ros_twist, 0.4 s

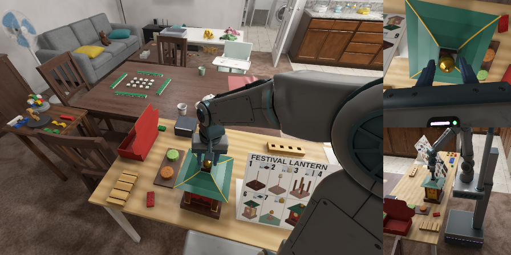R 360 194 268, -1 0 -100, -19 98 1, 45. Base. Camera 4 169 775, 70 16 -69, 23 -97 0

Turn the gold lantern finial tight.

twist: {linear: {x: 0.000, y: 0.000, z: 0.000}, angular: {x: 0.00, y: 0.00, z: 0.31}}
gripper: {position: 0.000}
cmd_vel: {linear: {x: 0.000, y: 0.000}, angular: {z: 0.000}}
